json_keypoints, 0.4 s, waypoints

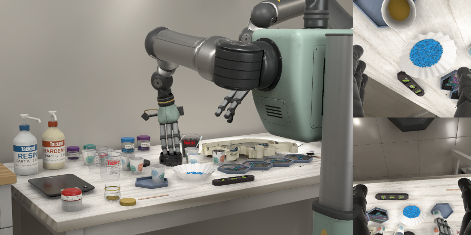R 336 -19 283, 0 0 -100, 0 100 0, 126, tips 0 -76 145, 23 103 129, 0 74 147, -23 103 129. L 674 40 141, -2 -22 -97, 75 -65 14, 126, tips 0 76 145, 23 -74 147, 0 -74 147, -23 -74 147. Camera -1008 1079 548, 84 -52 -16, -53 -85 1
{"right": {"points": [335.9, -19.3, 402.8, 335.7, -92.5, 282.8, 335.7, 53.6, 282.7], "thumb": [0.0, -75.5, 145.0], "index": [23.0, 102.8, 128.9], "middle": [0.0, 73.6, 146.7], "ring": [-23.0, 102.8, 128.9]}, "left": {"points": [675.9, 66.4, 258.1, 728.8, -7.5, 151.0, 619.2, 87.0, 131.2], "thumb": [0.0, 75.7, 144.9], "index": [23.0, -74.1, 146.5], "middle": [0.0, -74.1, 146.5], "ring": [-23.0, -74.1, 146.5]}}

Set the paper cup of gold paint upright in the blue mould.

{"right": {"points": [335.8, -19.7, 402.7, 335.7, -92.8, 282.7, 335.6, 53.3, 282.7], "thumb": [0.0, -75.3, 145.1], "index": [23.0, 102.4, 128.6], "ring": [-23.0, 102.4, 128.6]}, "left": {"points": [692.1, 94.4, 300.0, 754.7, 51.4, 181.8, 634.7, 134.8, 178.2]}}
